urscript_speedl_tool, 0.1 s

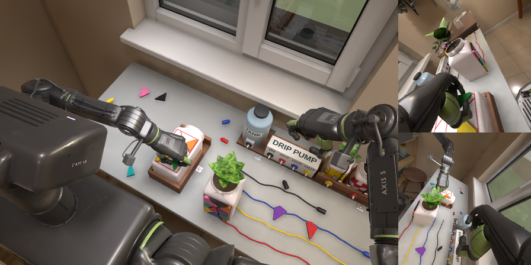R 247 667 363, -1 100 0, -68 -1 73, 17, tips 17 24 107, 17 70 108, 6 44 74, -10 40 66, -21 39 59. L -76 909 429, 5 100 -1, -98 5 21, 7, tips 18 -30 106, 18 -62 108, 6 -43 69, -10 -41 61, -21 -40 55. Base. Camera 1032, 0 86 51, 100 0 0

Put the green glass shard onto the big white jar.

speedl(in_tool([0.000, 0.000, 0.000, 0.00, 0.00, 0.00]), a=5) # right
rq_move(208) # right
set_thumb([0.000, 0.000, 0.000]) # right
set_index([0.000, 0.000, 0.000]) # right
set_middle([0.000, 0.000, 0.000]) # right
set_ring([0.000, 0.000, 0.000]) # right
set_little([0.000, 0.000, 0.000]) # right
speedl(in_tool([-0.010, -0.002, 0.012, 0.12, -0.03, -0.02]), a=5) # left
rq_move(242) # left
set_thumb([0.000, 0.000, 0.000]) # left
set_index([0.000, 0.000, 0.000]) # left
set_middle([0.000, 0.000, 0.000]) # left
set_ring([0.000, 0.000, 0.000]) # left
set_little([0.000, 0.000, 0.000]) # left
set_base([0.000, 0.000, 0.00])
